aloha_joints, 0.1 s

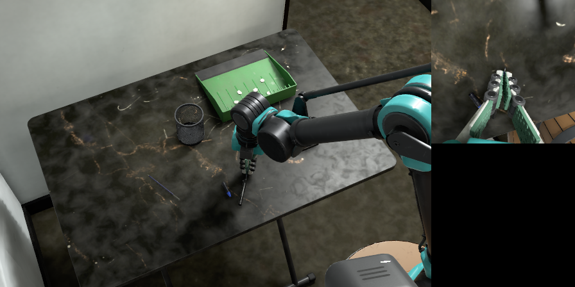R joints -67 27 139 -1 89 -120, 436 481 781, 2 0 -100, 13 -99 0, 2. Camera -338 262 2059, 53 21 -82, 35 -94 -2
[-1.170, 0.477, 2.427, -0.019, 1.557, -2.102, 0.02]

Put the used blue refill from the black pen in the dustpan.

[-1.169, 0.473, 2.432, -0.011, 1.562, -2.059, 0.00]
